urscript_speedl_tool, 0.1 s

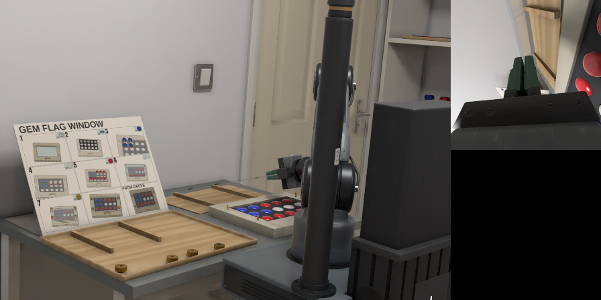R 178 454 2071, -67 32 67, 22 95 -23, 2. Base. Camera 561, 1 18 98, 100 -7 0

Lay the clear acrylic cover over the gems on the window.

speedl(in_tool([0.008, 0.055, -0.205, 0.21, 0.02, 0.02]), a=5)
rq_move(255)
set_base([0.000, 0.000, 0.00])
